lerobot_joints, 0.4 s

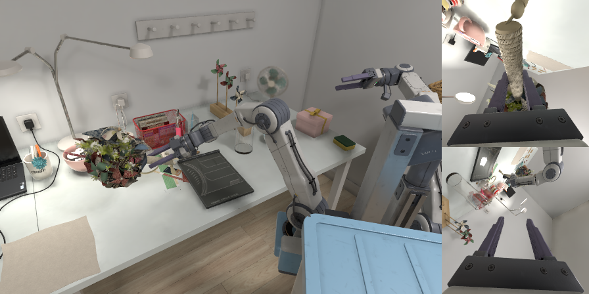R joints -5 39 43 84 105 -31, 716 89 402, -33 93 -13, -61 -11 79, 50. L joints 63 25 103 -92 49 153, 370 760 160, -43 82 -39, -66 -57 -48, 29. Torso joints 476. Camera -403 326 786, 82 17 -55, 22 -98 1
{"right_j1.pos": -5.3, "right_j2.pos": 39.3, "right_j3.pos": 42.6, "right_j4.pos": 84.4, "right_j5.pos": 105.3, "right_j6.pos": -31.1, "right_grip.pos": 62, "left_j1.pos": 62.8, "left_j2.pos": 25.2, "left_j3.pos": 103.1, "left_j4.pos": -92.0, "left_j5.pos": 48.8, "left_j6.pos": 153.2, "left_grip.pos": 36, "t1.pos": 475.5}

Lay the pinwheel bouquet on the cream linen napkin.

{"right_j1.pos": -5.3, "right_j2.pos": 39.3, "right_j3.pos": 42.5, "right_j4.pos": 84.4, "right_j5.pos": 105.3, "right_j6.pos": -31.1, "right_grip.pos": 62, "left_j1.pos": 72.2, "left_j2.pos": 39.5, "left_j3.pos": 83.7, "left_j4.pos": -89.7, "left_j5.pos": 48.2, "left_j6.pos": 151.1, "left_grip.pos": 1, "t1.pos": 475.6}
